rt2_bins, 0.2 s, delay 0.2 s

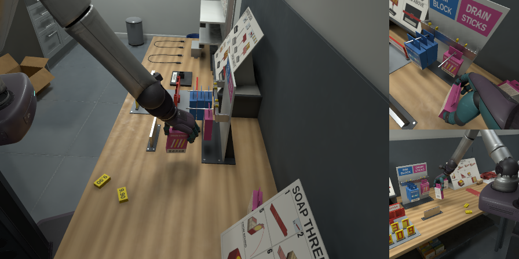R 575 -87 148, -9 33 -94, 98 -15 -14, 64, tips 15 9 125, 21 87 125, 4 87 125, -12 81 122, -28 83 109. Camera 382 -717 702, 29 72 -63, 94 -34 4

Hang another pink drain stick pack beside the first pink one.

0 129 132 130 124 128 100 126 128 128 128 128 128 128 128 128 128 128 128 128 128 128 128
